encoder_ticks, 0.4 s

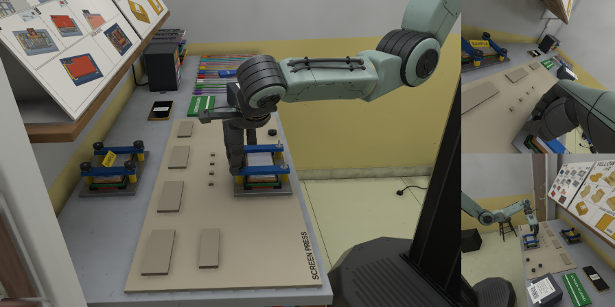R joints -7 23 76 -38 -107 98, 613 -59 74, 0 -2 -100, -16 -99 2, 16, tips 31 38 150, 28 73 152, 5 74 153, -14 52 67. Torso joints 731. Base. Camera 853 602 504, -28 -82 -50, -94 34 -3
1963,2312,2909,1614,830,3164,16,31,38,150,28,73,152,5,74,153,-14,52,67,731,0,0,2048

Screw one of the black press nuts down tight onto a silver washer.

1963,2311,2909,1615,828,3164,33,20,31,149,30,83,150,8,81,150,-14,49,77,731,0,0,2048
